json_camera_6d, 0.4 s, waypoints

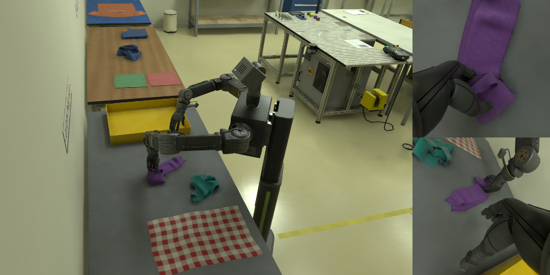R -159 -55 2030, -6 83 56, -40 49 -77, 81, tips 12 -10 103, 18 88 105, 3 90 105, -11 90 102, -24 88 86. L -265 189 1830, 12 97 -18, 21 -21 -96, 25, tips 13 -21 104, 17 -57 105, 3 -59 105, -11 -58 102, -23 -59 92. Base. Camera 1236, 6 -83 -56
{"right": {"position": [-0.159, -0.055, 2.030], "rotation": [0.915, 0.267, -0.303, -0.400, 0.492, -0.773], "gripper": 0.081, "thumb": [0.012, -0.010, 0.103], "index": [0.018, 0.088, 0.105], "middle": [0.003, 0.090, 0.105], "ring": [-0.011, 0.090, 0.102], "little": [-0.024, 0.088, 0.086]}, "left": {"position": [-0.265, 0.189, 1.830], "rotation": [0.970, -0.080, 0.229, 0.209, -0.207, -0.956], "gripper": 0.025, "thumb": [0.013, -0.021, 0.104], "index": [0.017, -0.057, 0.105], "middle": [0.003, -0.059, 0.105], "ring": [-0.011, -0.058, 0.102], "little": [-0.023, -0.059, 0.092]}, "base": [0.000, 0.000, 0.000]}

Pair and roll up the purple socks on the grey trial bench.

{"right": {"position": [-0.159, -0.055, 2.030], "rotation": [0.915, 0.268, -0.303, -0.400, 0.493, -0.773], "gripper": 0.081, "thumb": [0.012, -0.010, 0.103], "index": [0.018, 0.089, 0.105], "middle": [0.003, 0.090, 0.105], "ring": [-0.011, 0.090, 0.103], "little": [-0.024, 0.088, 0.086]}, "left": {"position": [-0.257, 0.171, 1.789], "rotation": [0.988, -0.054, 0.146, 0.156, 0.383, -0.910], "gripper": 0.053, "thumb": [0.012, -0.006, 0.104], "index": [0.017, -0.072, 0.105], "middle": [0.003, -0.073, 0.105], "ring": [-0.011, -0.073, 0.102], "little": [-0.022, -0.073, 0.092]}, "base": [0.000, 0.000, 0.000]}
